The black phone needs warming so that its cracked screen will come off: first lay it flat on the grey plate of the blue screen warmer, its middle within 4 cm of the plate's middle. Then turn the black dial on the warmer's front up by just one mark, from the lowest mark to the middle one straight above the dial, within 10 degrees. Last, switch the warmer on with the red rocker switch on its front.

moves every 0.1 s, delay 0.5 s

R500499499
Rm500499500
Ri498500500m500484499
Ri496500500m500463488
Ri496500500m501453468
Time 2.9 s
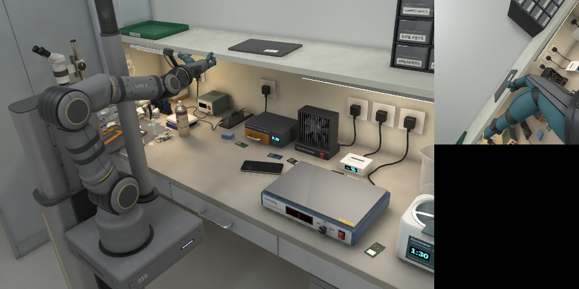C529 R474589561484486598597515518080t513490603i518589604m503590605e411580447

Ri497500500m502464463
Rm501484473
Rm501496488
Rm500498494
Rm500500496
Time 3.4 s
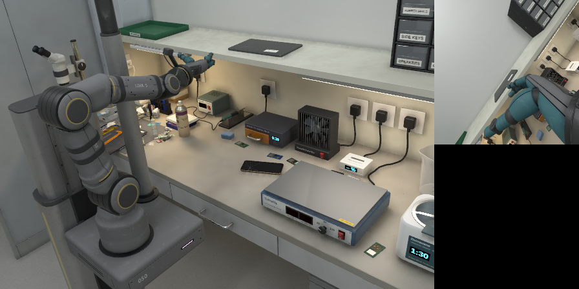C529 R474589561484486598597515518073t513490603i515589604m503562599e411580448

R502500496500500499500m500500497
R504500494499501497500
R509503490496502493500
R514508487493503488500
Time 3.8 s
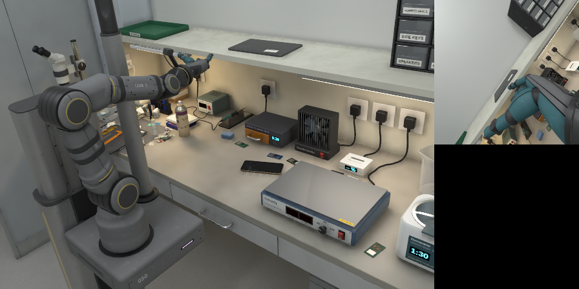C529 R474589561484486598597515518061t513490603i513589604m505537566e411580448

R517515487490504484500
R518521489489505482500
R518525493488506482500
R518528495487506482500
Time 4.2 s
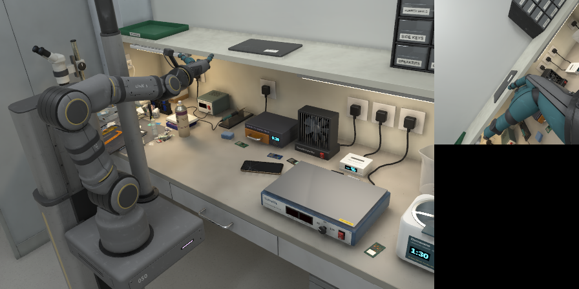C529 R475590560484487598598513518061t513489603i513589604m505537563e411580447

R516529497486506483500
R515530499486505483500
R514530500485505484500
R514530501485505484500
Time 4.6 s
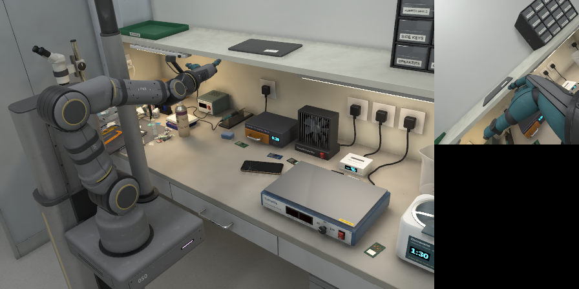C529 R481596556488503599599496512061t513489603i513589604m505537563e410580448

R514530502484505484500
R513530502484505485500
R513530503483505485500
R512530504483504486500
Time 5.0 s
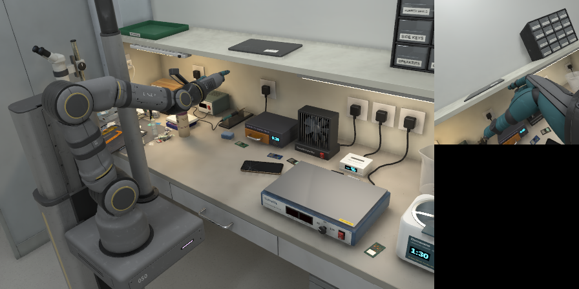C529 R487608555498523597597477507061t513489603i513589604m505537563e411579454

R512529505482504486500
R511529505481503487500
R511529505481503487500
R510529505481502487500
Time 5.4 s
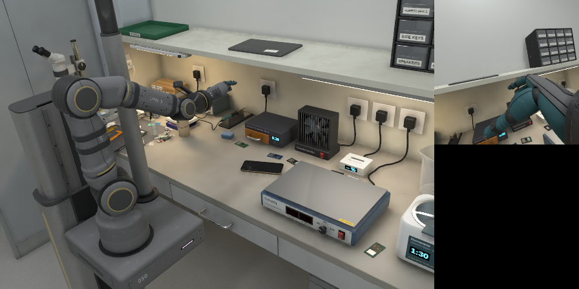C529 R492619556510541590592461508061t513489603i513589604m505537563e414578459

R511529505480502488500
R510529506480501489500
R510528507479500489500
R509528507479500489500
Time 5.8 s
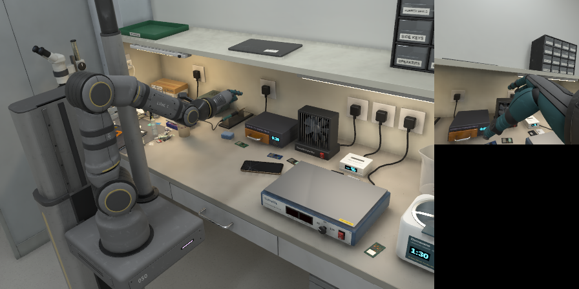C529 R497631557522559578585449515061t513489603i513589604m505537563e420578464

R509527507479499489500
R509527507479498490500
R509526507479497491500
R509526507479497491500
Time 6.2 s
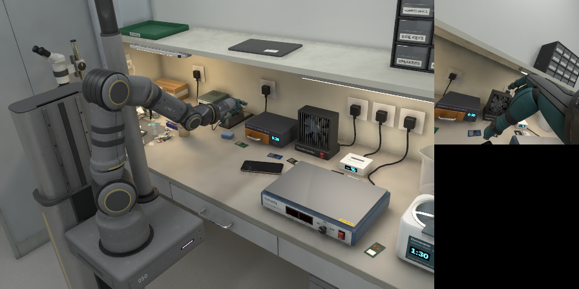C529 R501642559532573561578443527061t513489603i513589604m505537563e429579469

R508526508479496491500
R508526508479496492500
R508526508479495492500
R508525508479494493500
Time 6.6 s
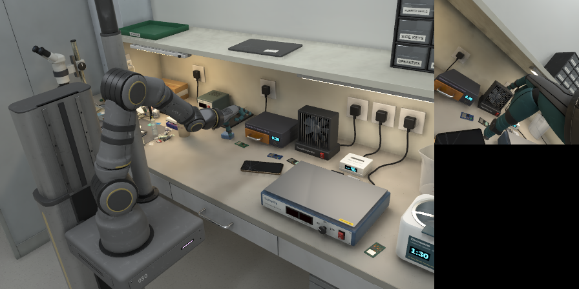C529 R505653561540582540571444543061t513489603i513589604m505537563e437581474

R508524508480493493500
R507524508480492493500
R507524508480491493500
R507524508480490494500
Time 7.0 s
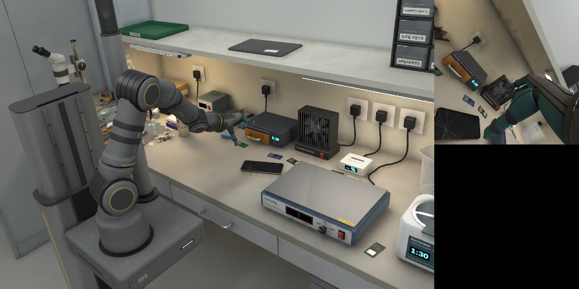C529 R508663564547586519564452560061t513489603i513589604m505537563e444585480

R506523509481490494500
R506522508481490494500
R506522508481489494500
R506521508482489495500
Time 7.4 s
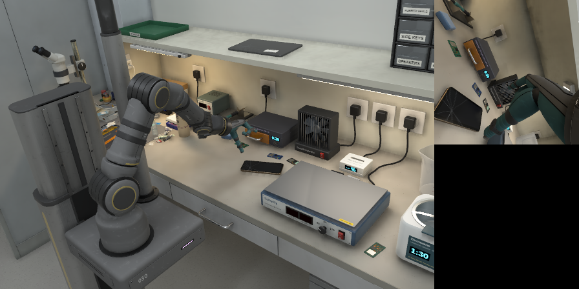C529 R511672567553585501554465577061t513489603i513589604m505537563e448590487

R505518507485491496500
R503512505490493497500
R502506502494496498500
R501503500497498499500
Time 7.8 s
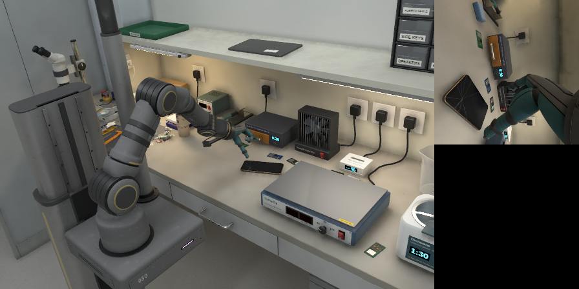C529 R514680570559580487542483589061t513489603i513589604m505537563e451596494

hold
hold
hold
hold
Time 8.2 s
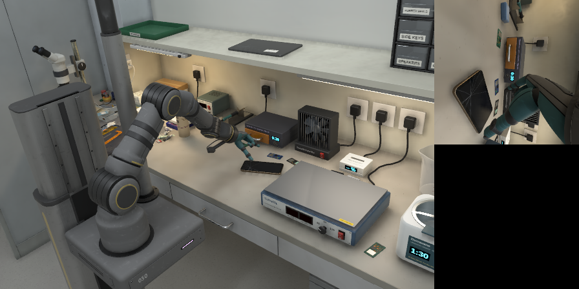C529 R516687572564575480532498595061t513489603i513589604m505537563e453601500

hold
R500499498
R500498498
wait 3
R502503498
R505508497
R510518495
